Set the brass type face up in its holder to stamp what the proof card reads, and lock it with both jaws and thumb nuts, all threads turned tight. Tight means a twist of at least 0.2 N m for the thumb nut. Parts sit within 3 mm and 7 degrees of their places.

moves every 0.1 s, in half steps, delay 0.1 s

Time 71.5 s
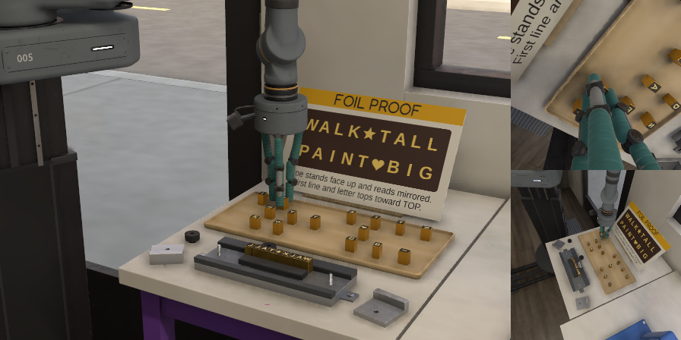C521 R511647600500600500579500439020e505514597

R500482500
R500464500
R500454496
R499454489
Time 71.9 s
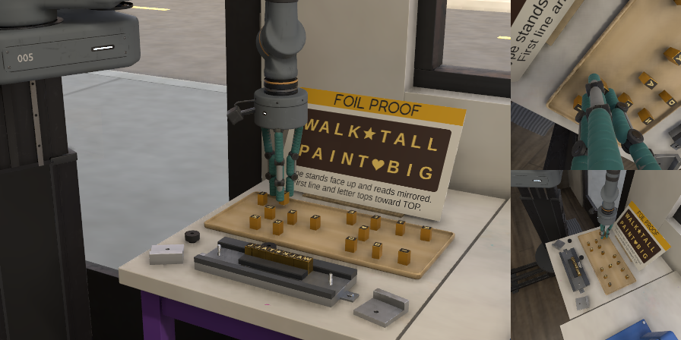C521 R511644600500600500579500439020e504511597

R498472465500498500500
R499492436
R500500404500496500500
R499500385500494500500
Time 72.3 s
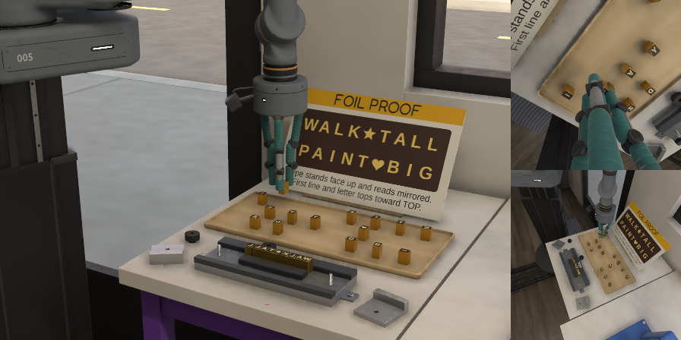C521 R511637592500600500580500440020e504504589

R497500377e522500395
R497500377498496501500e516500392
R497500377496494502500e499500385
R498498374497494499500
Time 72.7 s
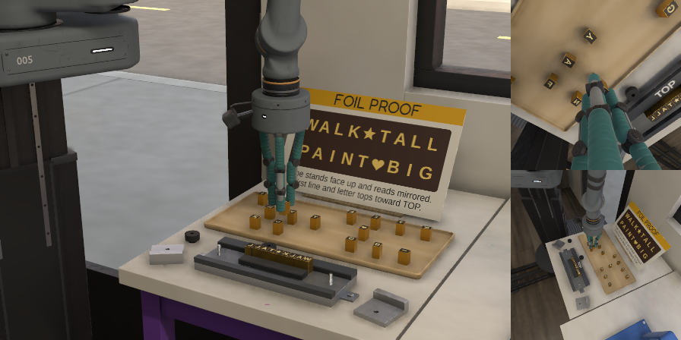C521 R510637567500600501582500443021e508504566

R496500375499496498500
R498500378500496500500
R498500387498496501500
R500500397499496498500
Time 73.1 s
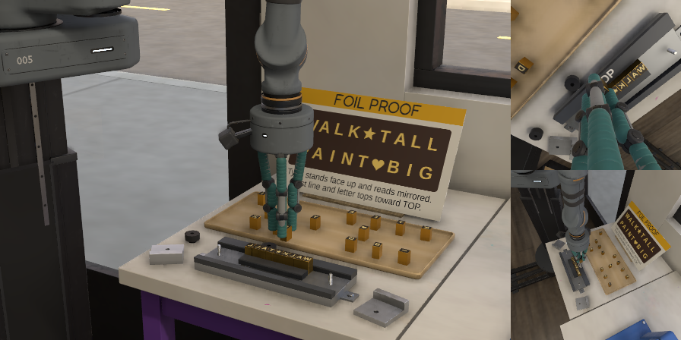C521 R510637539500600500584500446020e504504540

R504508422499496498500
R507516450
R513518476
R511514490
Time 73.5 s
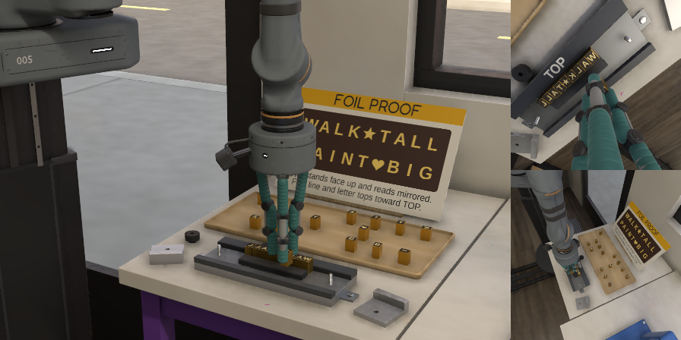C521 R510639522500600500586500449020e500507526

R505508497
hold
hold
hold
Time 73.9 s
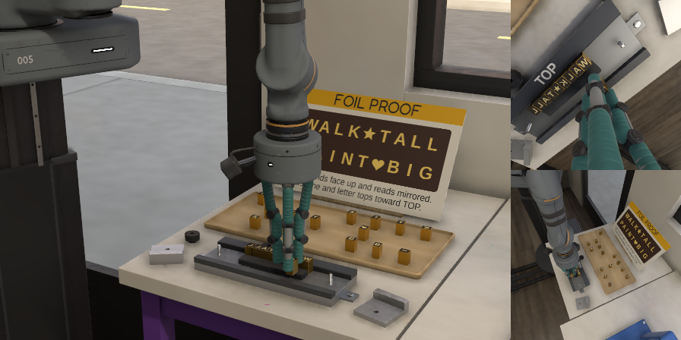C521 R512641521500600500586500448020e501509525

R500504500
R502508499
R504510498
R504510498500502500500
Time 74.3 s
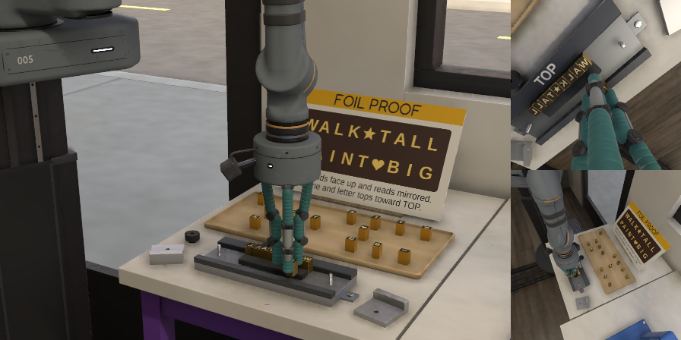C521 R512642521500600500586500449020e501510524

R504510498
R502510499
R502508499
hold
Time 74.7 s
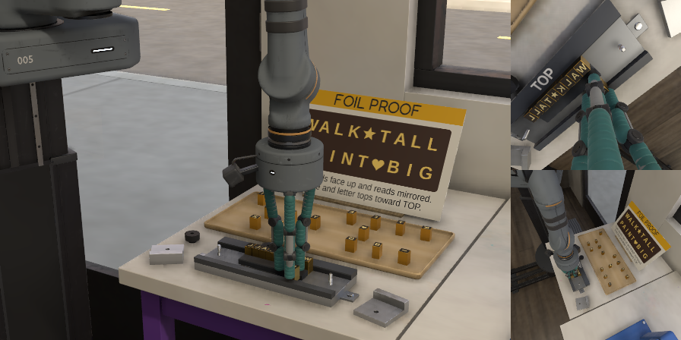C521 R512645520500600500585500448021e501512524

hold
R502500499500500500510
R502500499500500500506
hold
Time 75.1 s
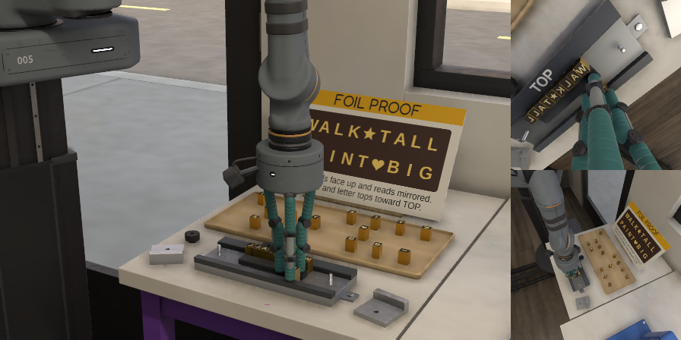C521 R513645520500600500585500448022e501513524

hold
hold
hold
R498486501
R498474501500500500503
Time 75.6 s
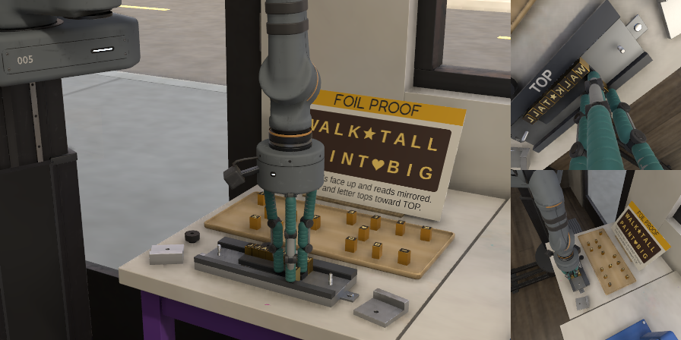C521 R513645520500600500585500448027e501513524

R499474503
R501484511500504500500
R505492538500516500500
R508498565501528502500
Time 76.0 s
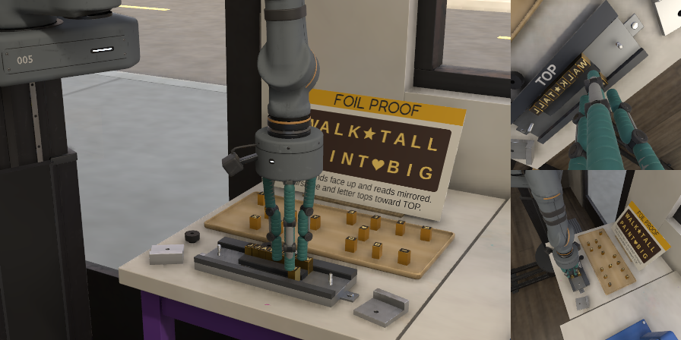C521 R512640521501600500585499447030e500508525

R508500588501538502500
R508500601500544500500
R509500614500550500500e512498597
R512500623500554500500
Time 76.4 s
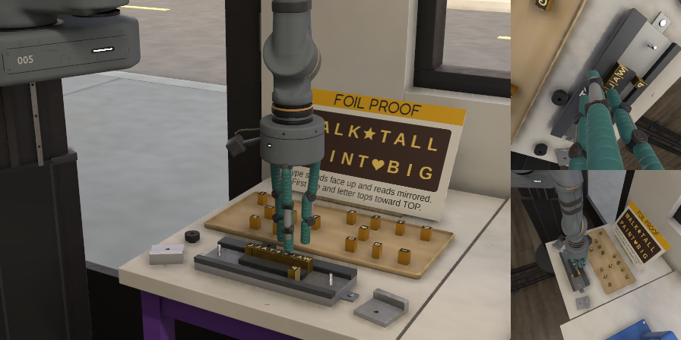C521 R514640539500600500567500426030e505507541

R511500626500556500500e497500606
R515498631502556499500
R511500613501550502500
R514506591501540502500
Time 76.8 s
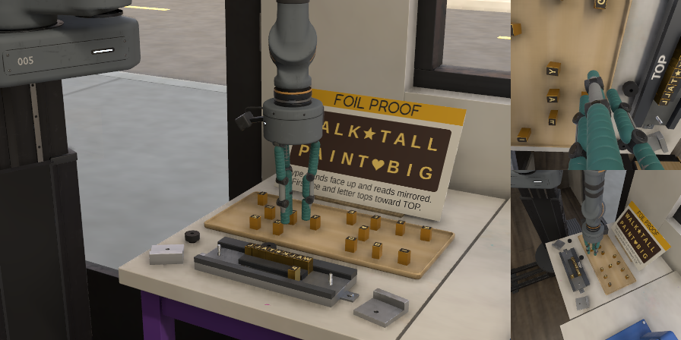C521 R515640566500600500530500405030e507507565

R511510559500526500500e469520533
R506510526500512500500
R499506507
hold
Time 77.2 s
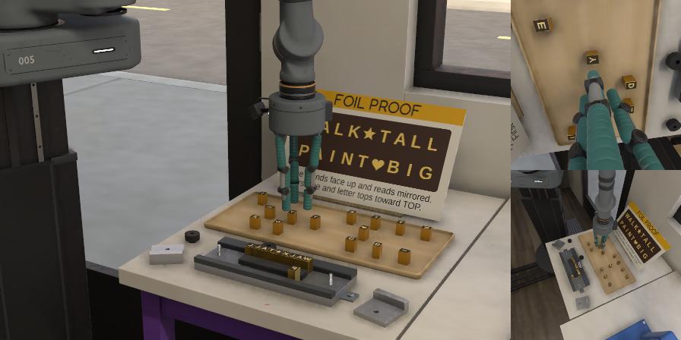C521 R518642580499600499510499400030e505510576

hold
hold
R501500497
hold
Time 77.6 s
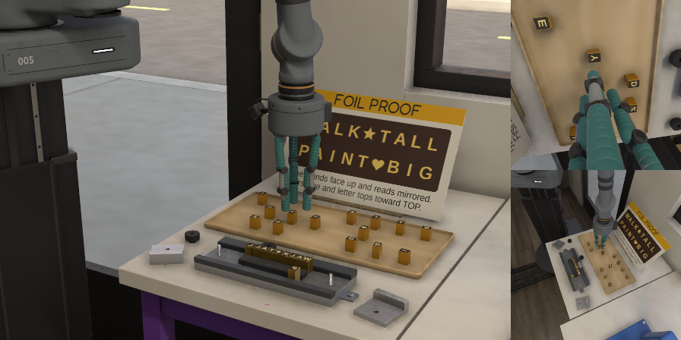C521 R517642581500600500509500400030e504511576

hold
R502500499
hold
hold
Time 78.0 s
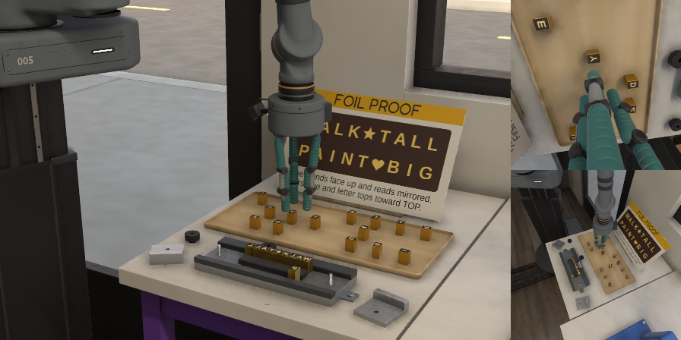C521 R517642581500600500509500400030e504511576

hold
hold
R498510501
R498518501500502500500
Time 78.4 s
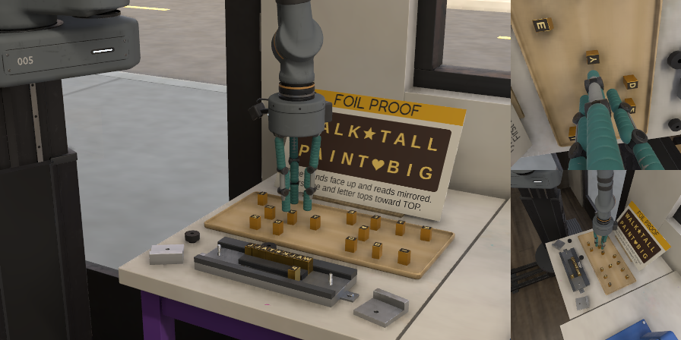C521 R518643580500600500509500400030e504511576

R500522500
R500522500500500500487
R500514500
hold
